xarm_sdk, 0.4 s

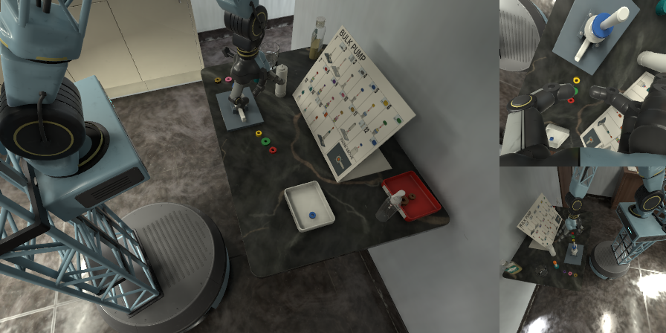R 565 50 884, 3 4 -100, 97 22 4, 23, tips 0 -25 158, 30 122 159, 0 21 160, -30 120 161. Camera 202 -561 1551, 27 48 -83, 84 -54 -4
arm.set_servo_cartesian([565.5, 50.2, 883.9, 177.6, -1.7, 102.9])
arm.set_gripper_position(128)
arm.move_thumb(0.0, -25.1, 157.9)
arm.move_index(30.3, 122.4, 159.1)
arm.move_middle(0.0, 21.2, 159.8)
arm.move_ring(-30.3, 119.7, 161.4)

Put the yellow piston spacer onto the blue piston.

arm.set_servo_cartesian([564.3, 6.4, 820.5, 180.1, 0.2, 89.5])
arm.set_gripper_position(130)
arm.move_thumb(0.0, -24.5, 157.6)
arm.move_index(30.3, 124.4, 157.3)
arm.move_middle(0.0, 21.5, 160.0)
arm.move_ring(-30.3, 125.6, 156.0)
